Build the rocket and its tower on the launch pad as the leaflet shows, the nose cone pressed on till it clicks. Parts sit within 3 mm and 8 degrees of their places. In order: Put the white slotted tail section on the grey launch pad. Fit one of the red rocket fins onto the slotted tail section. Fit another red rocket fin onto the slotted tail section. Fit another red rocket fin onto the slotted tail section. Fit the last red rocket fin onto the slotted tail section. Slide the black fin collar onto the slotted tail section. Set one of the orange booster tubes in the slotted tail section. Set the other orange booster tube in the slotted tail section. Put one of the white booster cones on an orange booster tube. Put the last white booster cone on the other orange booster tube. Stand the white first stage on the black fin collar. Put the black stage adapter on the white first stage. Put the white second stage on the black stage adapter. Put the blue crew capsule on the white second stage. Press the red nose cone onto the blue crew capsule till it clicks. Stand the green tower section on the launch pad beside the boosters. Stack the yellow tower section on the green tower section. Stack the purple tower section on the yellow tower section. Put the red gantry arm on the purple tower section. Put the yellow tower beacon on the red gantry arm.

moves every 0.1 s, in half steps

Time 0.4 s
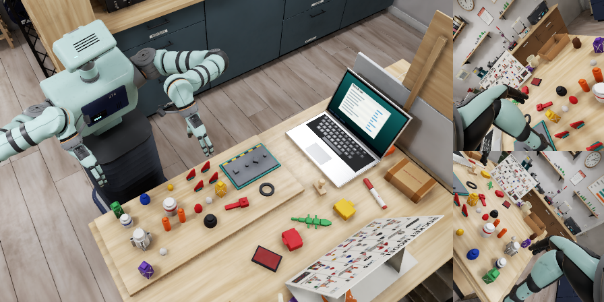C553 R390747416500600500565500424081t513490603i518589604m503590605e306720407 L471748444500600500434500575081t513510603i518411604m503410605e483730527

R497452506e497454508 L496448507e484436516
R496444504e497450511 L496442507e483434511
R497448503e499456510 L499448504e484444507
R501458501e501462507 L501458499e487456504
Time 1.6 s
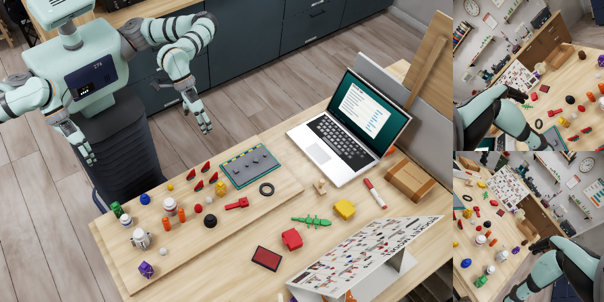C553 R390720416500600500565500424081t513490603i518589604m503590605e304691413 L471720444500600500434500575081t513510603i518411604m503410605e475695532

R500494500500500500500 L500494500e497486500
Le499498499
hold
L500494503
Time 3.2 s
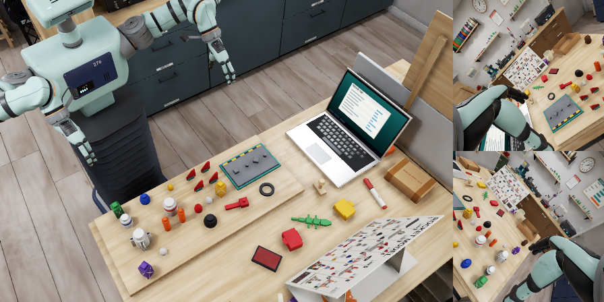C553 R390720416500600500565500424081t513490603i518589604m503590605e304690413 L490714494500600499434501575081t513510603i518411604m503410605e476694580

L524488564
L513492535
L503494514
L499496504
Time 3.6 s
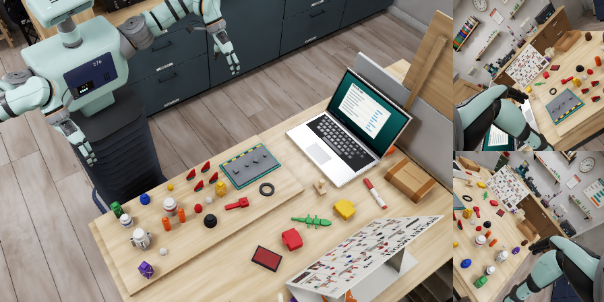C553 R390720416500600500565500424081t513490603i518589604m503590605e304690413 L493713501500600500434500575081t513510603i518411604m503410605e473694588

hold
hold
hold
hold
L497494503
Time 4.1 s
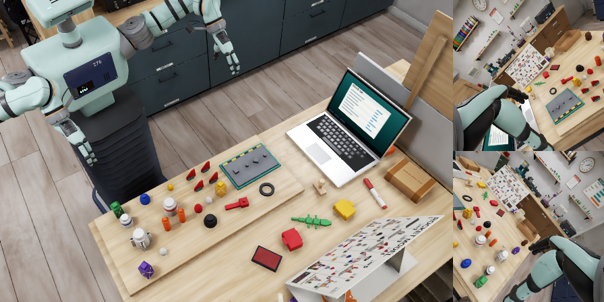C553 R390720416500600500565500424081t513490603i518589604m503590605e304690413 L493713501500600500434500575081t513510603i518411604m503410605e473694588

L496494501
L496494501
hold
hold
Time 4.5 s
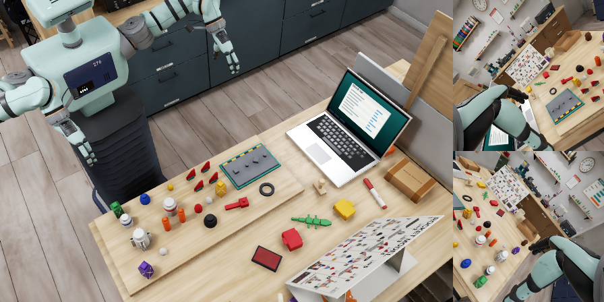C553 R390720416500600500565500424081t513490603i518589604m503590605e304690413 L492712501500600500434500575081t513510603i518411604m503410605e473694588

hold
B501502500
B503508499
B507516497
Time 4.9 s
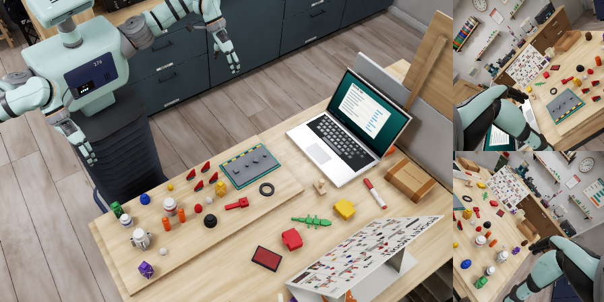C553 R391720416501600500565500424081t513490603i518589604m503590605e305690413 L493712501500600500434500576081t513510603i518411604m503410605e474694589

B511525495
B515533494
B518541493
B521547492
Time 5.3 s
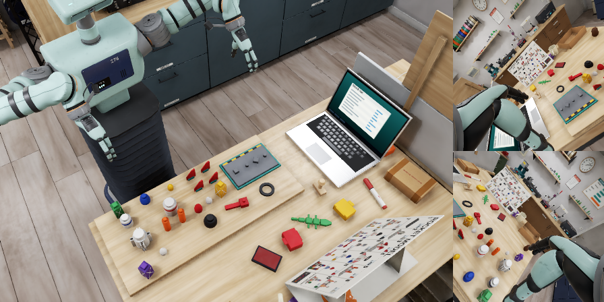C553 R407720421501600500564500423081t513490603i518589604m503590605e319690419 L511712504500600500436500577081t513510603i518411604m503410605e490694591

B523552491
B525556490
B526559490
B527561490
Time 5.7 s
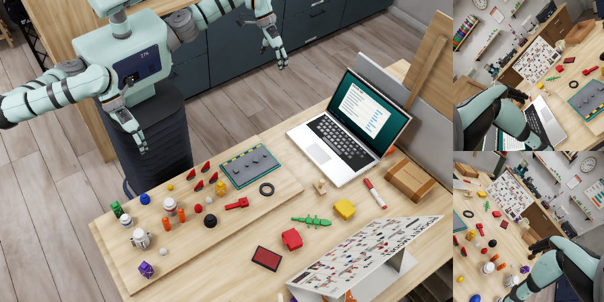C553 R433720428501600500561500421081t513490603i518589604m503590605e347690430 L540712507500600500439500579081t513510603i518411604m503410605e525694595

B527562489
B527561489
B527560490
B525556491
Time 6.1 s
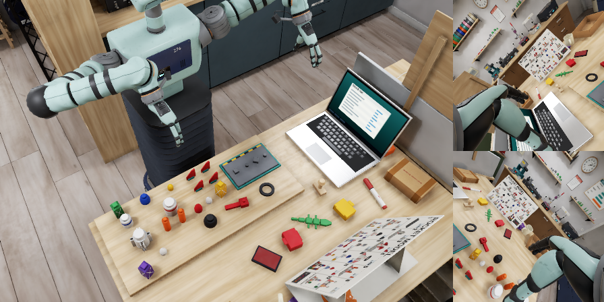C553 R456720434500600500559500419081t513490603i518589604m503590605e366690437 L565713510500600500441500581081t513510603i518411604m503410605e548694598

B523551491
B520546492
B517540493
B514532494
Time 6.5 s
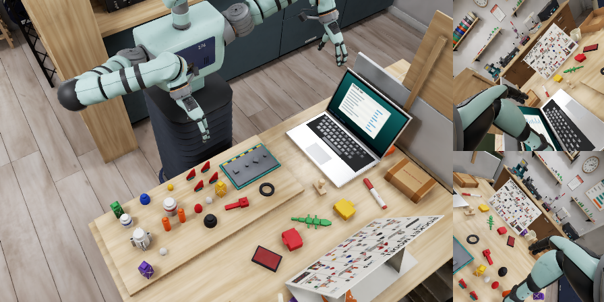C553 R474720438500600500557500418081t513490603i518589604m503590605e385690444 L584713511500600500443500582081t513510603i518411604m503410605e572694600

B511524496
B507516497
B503507499
hold
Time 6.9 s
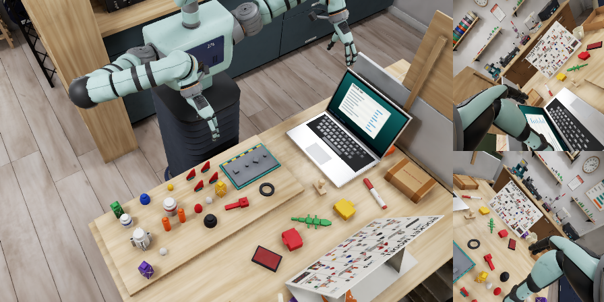C553 R479720439500600500556500417081t513490603i518589604m503590605e392690446 L591713511500600500443500582081t513510603i518411604m503410605e580694600

hold
hold
R503498502
hold
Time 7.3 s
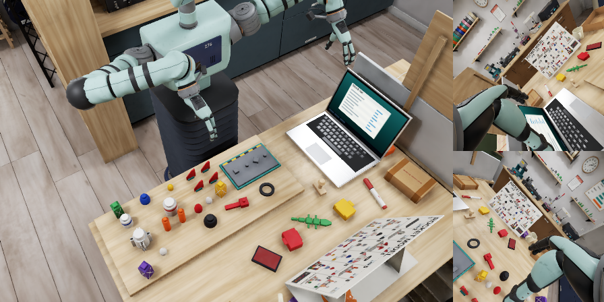C553 R478720438501600500556500417081t513490603i518589604m503590605e392690445 L589712511500600500443500582081t513510603i518411604m503410605e580694600

hold
hold
hold
hold
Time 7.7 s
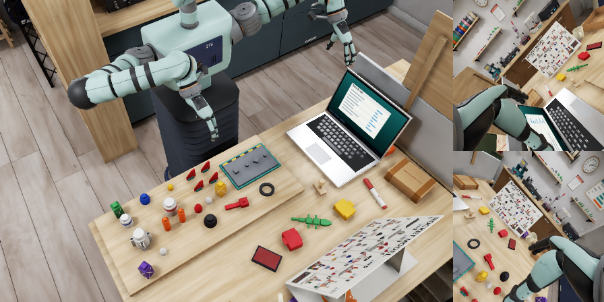C553 R479720439500600500556500417081t513490603i518589604m503590605e392690445 L590712511500600500443500582081t513510603i518411604m503410605e580694600

E499500
E486506
E460516
E433527
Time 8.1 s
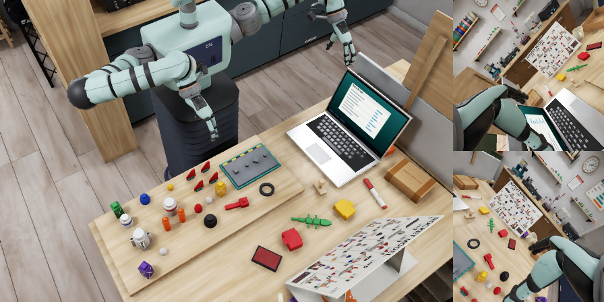C553 R479720438500600500556500417081t513490603i518589604m503590605e392690445 L590712511500600500443500582081t513510603i518411604m503410605e580694600

E421532
E432528
hold
hold
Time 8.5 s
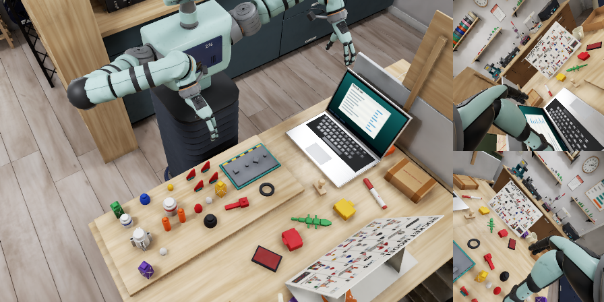C553 R479720439500600500556500417081t513490603i518589604m503590605e392690445 L590712511500600500443500582081t513510603i518411604m503410605e580694600

hold
hold
hold
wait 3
R499500504502500499500
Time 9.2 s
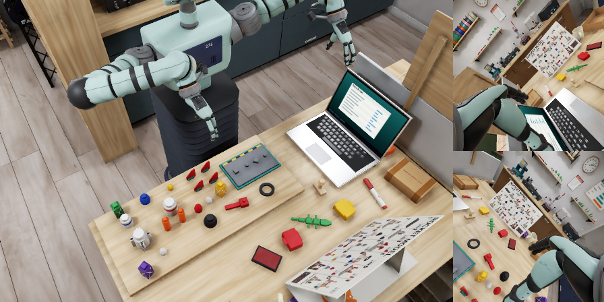C553 R479720439501600501556500417081t513490603i518589604m503590605e392690445 L590712511500600500443500582081t513510603i518411604m503410605e580694600

R502502507507498496500
R507506511513496491500
R512508516521494485500e490512499
R515510519527494481500e483512501
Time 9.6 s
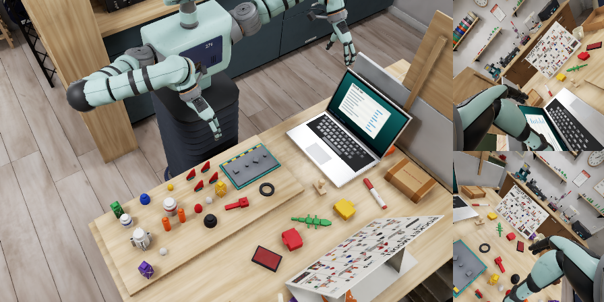C553 R481722442508599513559506420081t513490603i518589604m503590605e391692445 L590712511500600500443500582081t513510603i518411604m503410605e580694600

R518506524535494475500e484520499
R522500530543496469500e482524499
R524490530549500462500e477524501
R527478527555504456500e474528503
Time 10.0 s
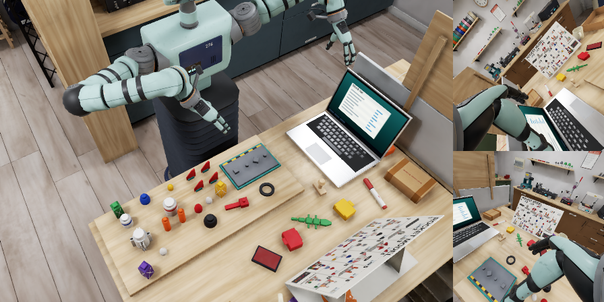C553 R488721449531584545563517425081t513490603i518589604m503590605e387696445 L590712511500600500443500582081t513510603i518411604m503410605e580694600

R529462521561508449500e472530504
R525442507569516444500e469528507
R521422487575524437500e466526511
R516410469582530435500e470530508
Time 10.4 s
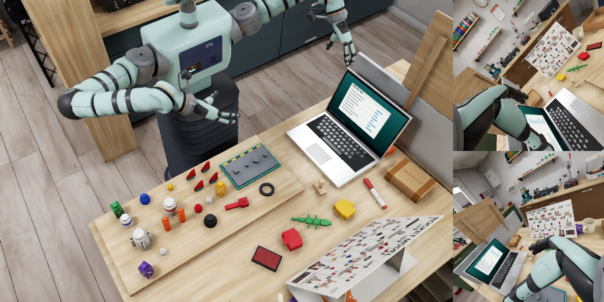C553 R495706449565531570563529428081t513490603i518589604m503590605e380702447 L590712511500600500443500582081t513510603i518411604m503410605e580694600

R516406461592528436500e489540497
R524406463604520439500e510552482
R530414471619508444500e536572469
R529426467633496446500e553596464
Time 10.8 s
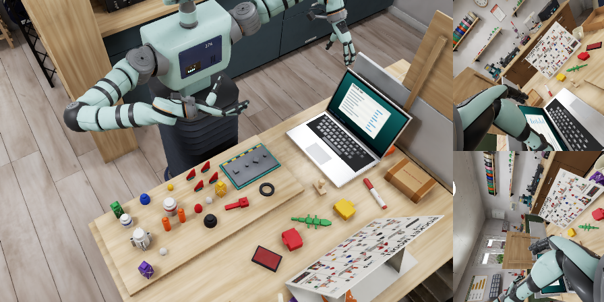C553 R500684441568447550573552456081t513490603i518589604m503590605e382712443 L589712511500600500443500582081t513510603i518411604m503410605e580694600

R517448444643490449500e559618470
R501480415649488455500
R486518387654488459500
R472566362665492464500e545630516
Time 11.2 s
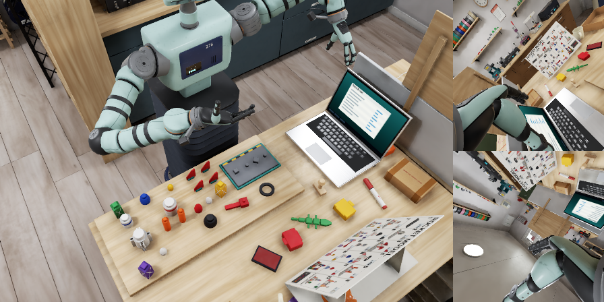C553 R500682416543417465590537522081t513490603i518589604m503590605e394737440 L590712511500600500443500582081t513510603i518411604m503410605e580694600

R459620344678496472500e529616528
R440666346681504475500
R413686367671516478500
R383682396653530483500
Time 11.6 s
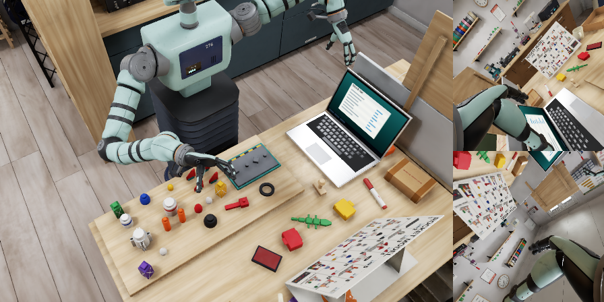C553 R480728380527521406594475521081t513490603i518589604m503590605e392758448 L590712511500600500443500582081t513510603i518411604m503410605e580694600

R359666426636540485500e453520530
R347644454619548486500e450510529
R348620477606552488500e449500524
R359598497593552488500e452494521
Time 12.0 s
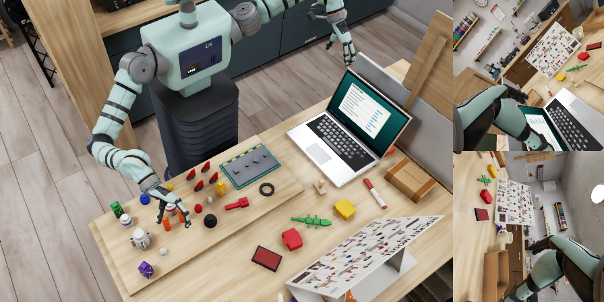C553 R451755375507579440590469469081t513490603i518589604m503590605e383759453 L589712511500600500443500582081t513510603i518411604m503410605e580694600

R373574512579550488500e459492519
R389556521567546491500e463490518
R405542524556540494500e469488514
R420530524545534497500e476490511
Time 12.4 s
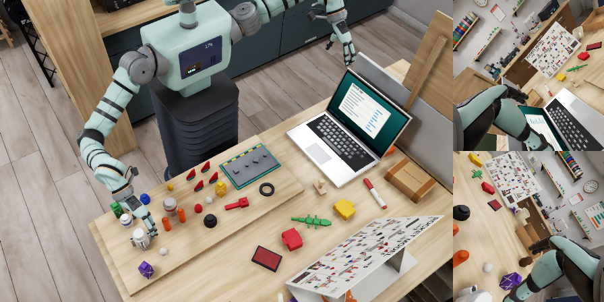C553 R428768380500598482572488432081t513490603i518589604m503590605e374758457 L589712511500600500443500582081t513510603i518411604m503410605e580694600

R437520521536528498500e481490509
R453510517526522497500e486492506
R469506514517516499500e491496503
R485500508508508500500
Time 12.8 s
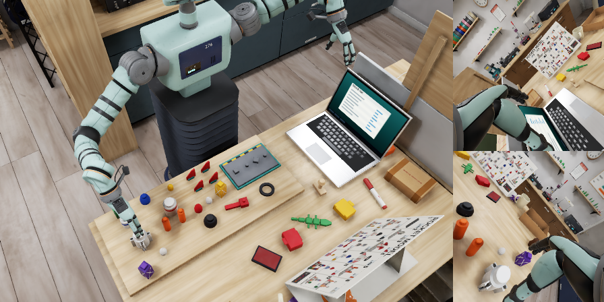C553 R419771384500600499561499421081t513490603i518589604m503590605e370757459 L589712511500600500443500582081t513510603i518411604m503410605e580694600

hold
hold
R499498502500500500500
hold
R499500502t500504501i500496501m500496500
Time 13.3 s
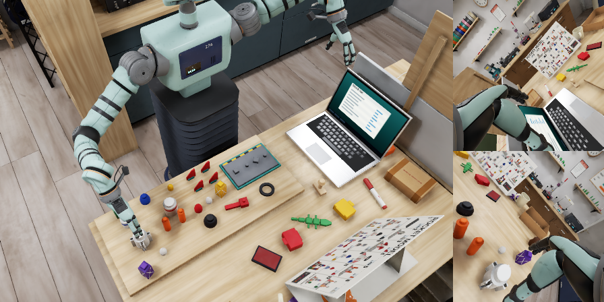C553 R418771384500600500561500421081t513490603i518589604m503590605e370756459 L589712511500600500443500582081t513510603i518411604m503410605e580694600

R502510501t500507502m500497500
R506526502498500499500t500501500i500498501m500499500
R508544500497498497500t500501500i500499500m500498500
R506548500497496497500
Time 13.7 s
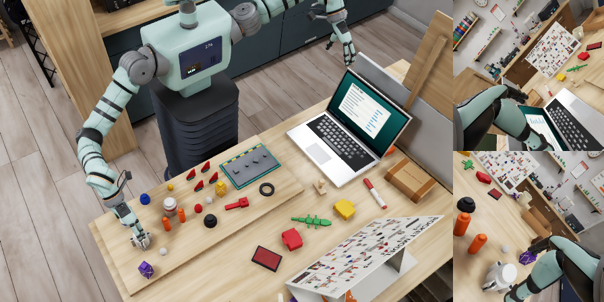C553 R420779383501600499562498422080t513493604i518585605m503586605e371760461 L589712511500600500443500582081t513510603i518411604m503410605e580694600

R504538499497498497500
R502524501m500499500
hold
hold
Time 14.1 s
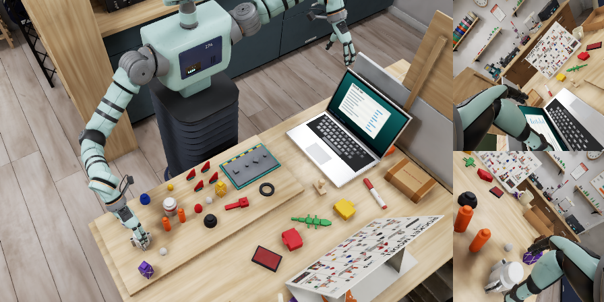C553 R420784383502600498562497422079t513494604i518585605m503585605e372764463 L589712511500600500443500582081t513510603i518411604m503410605e580694600

hold
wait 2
R499494504
hold
hold
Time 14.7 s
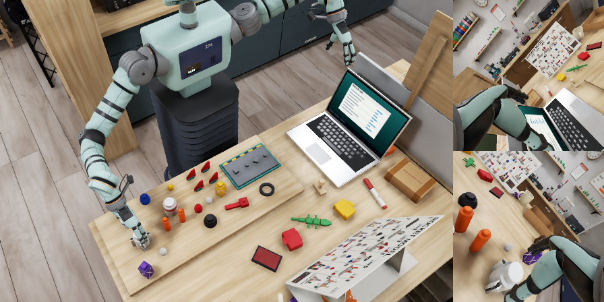C553 R420784383502600498562497422079t513494604i518585605m503585605e372764463 L589712511500600500443500582081t513510603i518411604m503410605e580694600

R499508502t500503500i500498500m500498500
R499520502t500508500i500492500m500493500
R499524502t500513500i500488500m500488500
R499522502t500512500i500488500m500488500e510518507
